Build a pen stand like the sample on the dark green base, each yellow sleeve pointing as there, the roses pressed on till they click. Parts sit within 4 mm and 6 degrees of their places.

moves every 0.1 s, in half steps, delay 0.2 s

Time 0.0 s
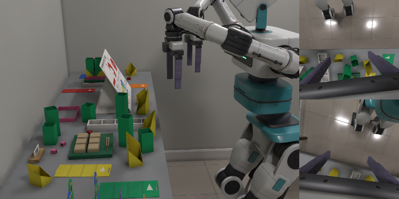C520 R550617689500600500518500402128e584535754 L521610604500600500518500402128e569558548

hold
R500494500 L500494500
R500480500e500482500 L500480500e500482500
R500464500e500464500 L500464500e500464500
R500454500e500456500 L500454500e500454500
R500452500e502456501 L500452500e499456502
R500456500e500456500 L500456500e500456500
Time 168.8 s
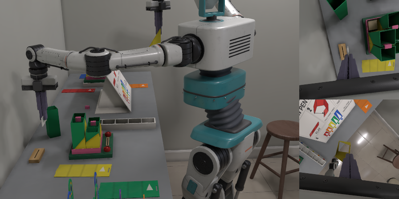C520 R509583741500600499582500558000e581532732 L394637590498600500600502504002e455573545

L609478561
L608490563e509494491
L610500564e503494499
L610508564e497496507
L608518563
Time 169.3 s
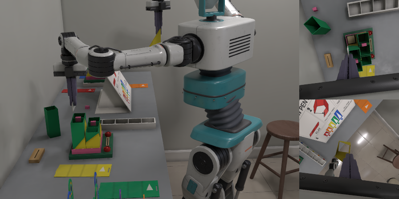C520 R509583741500600500582500558000e581532732 L423631607499600500600501504002e458571540

L604526561
L591532551
L575534542
L553530532
L532522521
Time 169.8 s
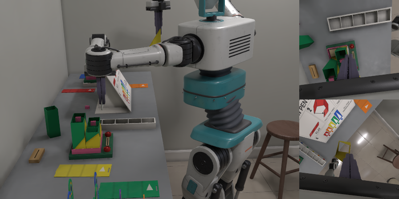C520 R509583741500600500582500558000e581532732 L448638621500600500600500504002e454573546

L517512510
hold
hold
hold
B500500503
B500500511
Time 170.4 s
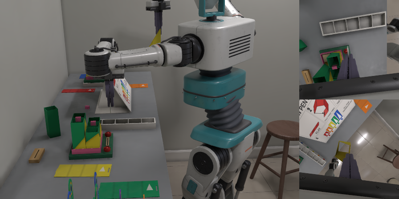C520 R509583741500600500582500558000e581532732 L453641624500600500600500504002e453574549

R500500500 B501500522
R498500499 L499500497 B501500534
B502500545
B502500555
R499500497 B502500562
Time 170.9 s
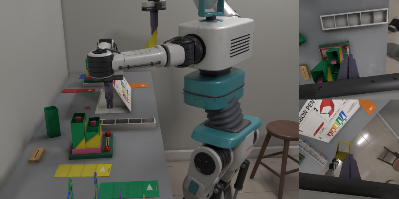C520 R499583736500600499577500564000e569532733 L452641614500600500599500512002e460574537

R499500497502498501500 L501500498500498500500 B502500568
L501500498 B503500573
R498498499500500500500 B503500577
B503500578
B503501576
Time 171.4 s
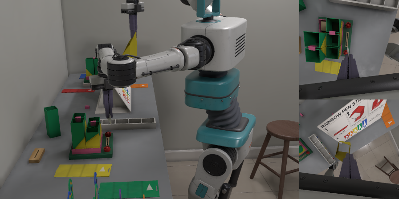C520 R470583714500600500558500582000e538532728 L456641584500600500593500537002e484574511

B503501573
B502500569
B502500563
B502500555
B502500545
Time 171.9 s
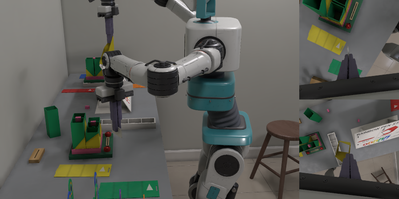C520 R447583685500600500535500594000e513532718 L467641556500600500580500560002e509574494

R501500503 B501500535
L499500502 B501500524
R501500503 B500500512
L497500501498502499500 B502500508
B506500519
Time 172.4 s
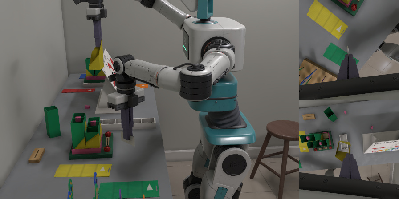C520 R438583664500600500519500598000e496532707 L477641540500600500569500572002e530574486

L500500500500500500500 B512500537
B516501552
B518501559
R499500497 L501500498 B518501559
B516501551
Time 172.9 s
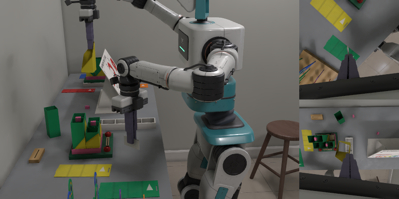C520 R427583647500600500507500600000e478532695 L482641529500600500560500580002e543574481

B511501536
R501500503 B505500517
R502498505 L498498504
L498498504
hold
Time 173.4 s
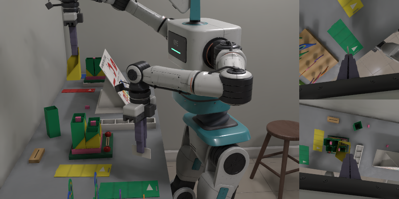C520 R418583626500600500493500600000e464532683 L489641517500600500549500587002e553574478

hold
hold
hold
R501514498
R500532496
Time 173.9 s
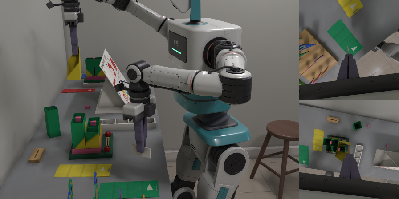C520 R419583627500600500493500600000e465532684 L489641517500600500549500587002e553574478

R500554496
R501572494
R501590492500498500500
R500600489
R501594492
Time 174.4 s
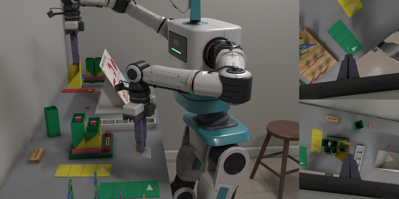C520 R419596625500600500493500600000e462538686 L489641517500600500549500587002e553574478

R501584494
R500584496e490528502
R501590498e490530502
R500586500e488532501
R500578500
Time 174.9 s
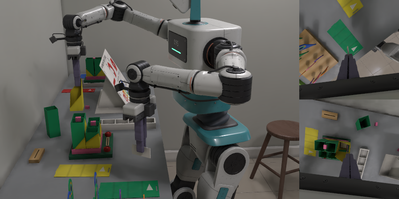C520 R419622624500600500493500600000e458547687 L489641517500600500549500587002e553574478

R500560500
R500540500
R500518500
hold
hold
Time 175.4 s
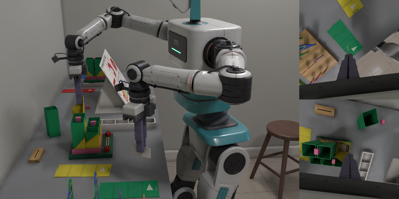C520 R419638624500600500493500600000e456553686 L489641517500600500549500587002e553573478

hold
R510506491
R521516483499500497500
R517520486
R510518491
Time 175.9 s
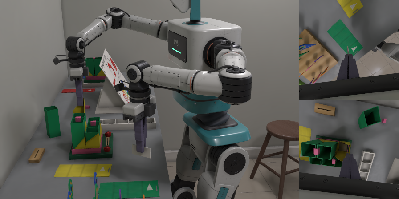C520 R421640622501600500493500600000e456554686 L489641517500600500549500587002e553573478

R507516494
R507516494
R504516495
R502516496
R501512498
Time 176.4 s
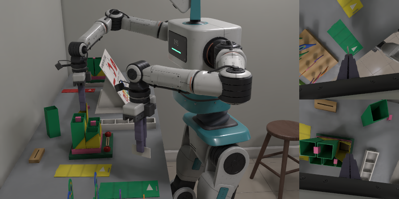C520 R423645620501600500493500600000e455556684 L489641517500600500549500587002e553573478

R497508501
R497506503
R497506503
R497508501
R499512502
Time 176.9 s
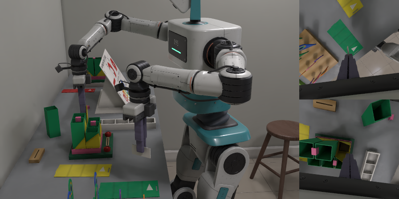C520 R423647621501600500493500600000e455557684 L489641517500600500549500587002e553573478

R500514500
R500514500
R501512498
R501510498
hold
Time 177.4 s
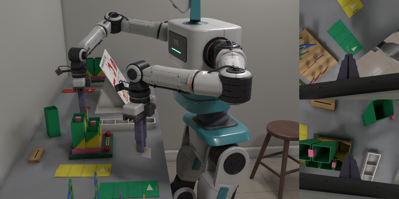C520 R423650621501600500493500600000e454559684 L489641517500600500549500587002e553573478

hold
hold
R500500500500500500513
hold
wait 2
R500490500 L496500509500502500500
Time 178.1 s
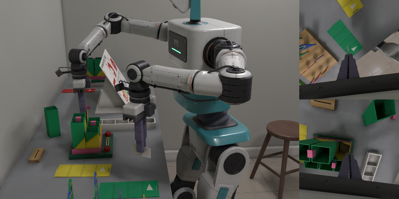C520 R423651621501600500493500600013e454559684 L489641517500600500549500587002e553573478

R500474500 L489500524500508500500
R500456500 L480502546500516500500
R499440502 L468504567500522500500
R493442506 L459504589500528500500
R483458514501498503500 L450506607500534500500
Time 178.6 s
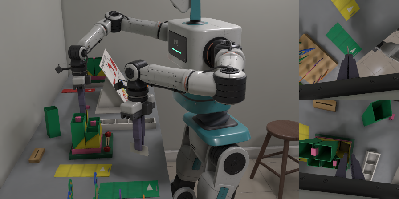C520 R423644621501600500493500600013e455555685 L486641524500600500556500583002e543574480

R464474532502496505517 L446508616502538501500
R441482550500496509500e508492526 L446508618502540501500e390500565
R421490566499494513500e510498533 L445506620502540501500
R406494579497492516500e508508536 L445506620501540503500
R398502586497492516500e508516536 L445508620501540503500
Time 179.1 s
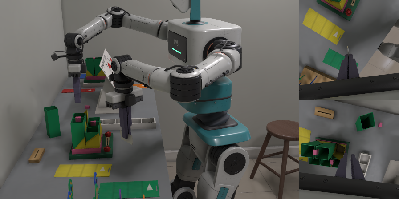C520 R413635629496600500490500599013e457553691 L472643554501600499581500559002e513575497

R397512585497492516500 L446510618502538501500
R400526583498492519500 L446512616502538501500
R403542580498492519500 L448512613501538503500
R421560566498492514500 L454512600501532503500
R443578545498494510500 L463512580502526501500
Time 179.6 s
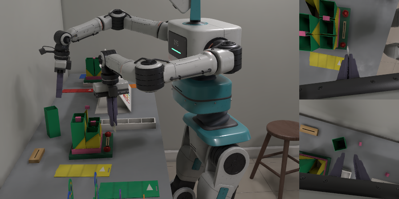C520 R386638652481598496482500598030e458560698 L457645586501600500597499526002e492577525

R468590523499498506500 L473520551502518501500
R489594506 L485534524501510503500
R499584497 L494552508
R501562498 L499568502
R501536498 L500570500
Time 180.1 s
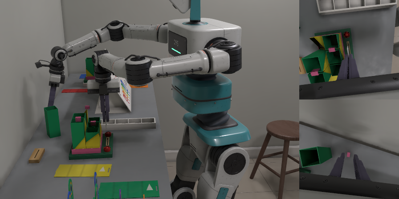C520 R375661661476597495479500598030e456574695 L449652602500600500600500508002e488581539

R501514498 L501556498
L501534498
R500500500 L500514500
hold
hold
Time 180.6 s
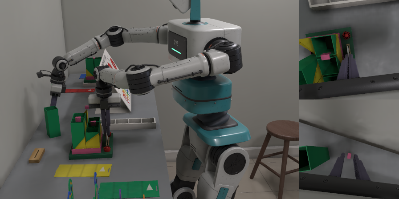C520 R375667661475597495479500598030e456576694 L449666602500600500600500508002e489587540

hold
L502500501503500499500
L503502503507500499500
L504504502511500500500
L503506499513500501500
L500506500
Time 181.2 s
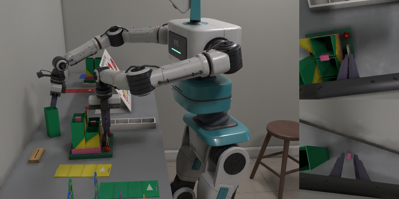C520 R375667661475597495479500598030e456576694 L450667603500600503600499508002e490588537

L500506500504500500500
L499504502
L497502501
L496502500
L496502500
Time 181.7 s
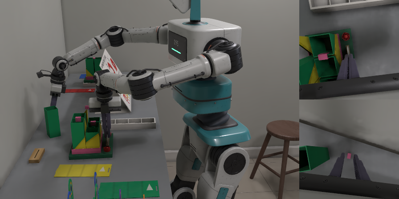C520 R375667661475597495479500598030e456576694 L450668603500600509600500508002e491590535

L498502499
L501504498
L502506496497500501500
L502508496496500500500
L501506498494500499500
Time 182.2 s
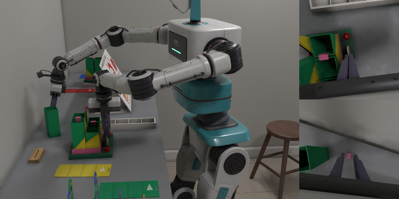C520 R375667661475597495479500598030e456576694 L450668603500600509600499508002e491590535

L500508500492500499500
L500510500489500500500
L502514501489500500500
L498502499500500500500
L498502499
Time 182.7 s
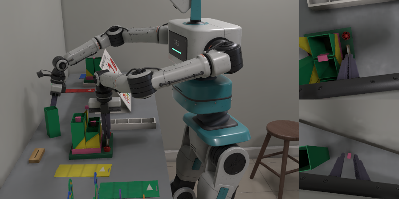C520 R375667661475597495479500598030e456576694 L450669602500600503600500508002e490589539

hold
hold
hold
hold
L499490502
